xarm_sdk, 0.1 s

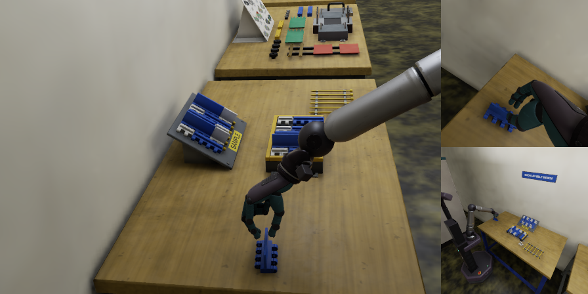R 600 95 75, -1 17 -99, 100 7 1, 16, tips 15 31 125, 24 63 126, 7 62 125, -10 40 66, -21 39 60. Base. Camera 471 1023 766, 20 -87 -45, -98 -18 -8
arm.set_servo_cartesian([599.9, 95.3, 75.5, 179.6, -9.8, 94.3])
arm.set_gripper_position(143)
arm.move_thumb(15.1, 31.2, 124.6)
arm.move_index(23.9, 62.5, 125.8)
arm.move_middle(6.7, 62.1, 125.1)
arm.move_ring(-9.7, 40.2, 66.0)
arm.move_little(-21.0, 38.7, 59.9)
base.move(0.0, 0.0, 0.0)

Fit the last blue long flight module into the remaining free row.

arm.set_servo_cartesian([598.8, 95.4, 55.8, 179.6, -9.8, 94.3])
arm.set_gripper_position(144)
arm.move_thumb(15.1, 31.3, 124.6)
arm.move_index(23.9, 62.4, 125.8)
arm.move_middle(6.7, 62.0, 125.1)
arm.move_ring(-9.8, 40.2, 65.7)
arm.move_little(-20.8, 38.6, 59.9)
base.move(0.0, -0.1, 0.0)
